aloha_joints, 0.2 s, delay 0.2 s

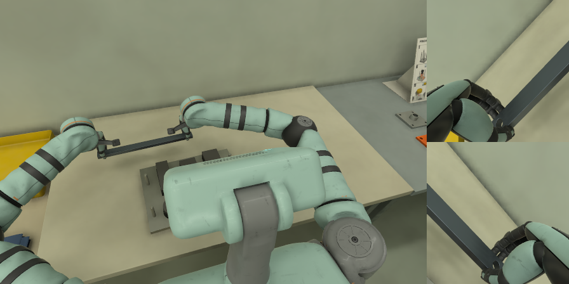R joints 102 36 -71 83 88 -93 96, 636 1 958, 0 -1 -100, 100 6 0, 19, tips 13 24 104, 17 56 105, 3 56 105. L joints 80 72 -54 101 90 -88 78, 620 279 955, -1 0 -100, -100 -6 1, 19, tips 13 -25 104, 17 -56 105, 4 -56 104. Torso joints 172. Base. Camera 7 94 1583, 66 -20 -72, -27 -96 3
[1.402, 1.263, -0.940, 1.757, 1.566, -1.536, 1.356, 0.23, 0.013, -0.025, 0.104, 0.017, -0.056, 0.105, 0.004, -0.056, 0.104, 1.783, 0.628, -1.236, 1.446, 1.528, -1.627, 1.671, 0.23, 0.013, 0.024, 0.104, 0.017, 0.056, 0.105, 0.003, 0.056, 0.105, 0.172, 0.000, 0.000, 0.000]

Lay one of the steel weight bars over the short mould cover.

[1.397, 1.263, -0.938, 1.745, 1.566, -1.525, 1.340, 0.05, 0.014, -0.041, 0.098, 0.017, -0.044, 0.102, 0.004, -0.051, 0.102, 1.785, 0.615, -1.237, 1.426, 1.528, -1.626, 1.663, 0.05, 0.014, 0.041, 0.098, 0.017, 0.045, 0.102, 0.004, 0.048, 0.102, 0.172, -0.062, -0.077, 0.003]
